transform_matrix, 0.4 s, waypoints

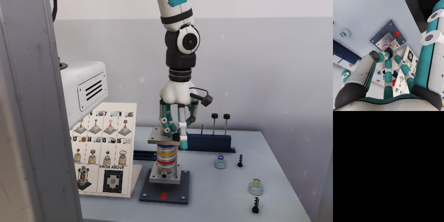R 340 -240 227, 6 5 -100, 9 99 6, 13, tips 0 -9 147, 111 -36 131, 16 17 153, -7 9 147, -112 -36 130. Base. Camera -326 -287 520, 94 11 -34, 11 -99 -1
matrix: -0.994 0.090 0.059 0.340 0.093 0.994 0.054 -0.240 -0.054 0.059 -0.997 0.227; gripper: 0.013; thumb: 0.000 -0.009 0.147; index: 0.111 -0.036 0.131; middle: 0.016 0.017 0.153; ring: -0.007 0.009 0.147; little: -0.112 -0.036 0.130
base: 0.000 0.000 0.000

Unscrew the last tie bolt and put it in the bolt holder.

matrix: -0.577 0.815 0.055 0.340 0.817 0.574 0.056 -0.239 0.014 0.078 -0.997 0.227; gripper: 0.006; thumb: 0.000 -0.010 0.147; index: 0.113 -0.037 0.129; middle: 0.007 0.009 0.147; little: -0.113 -0.037 0.129
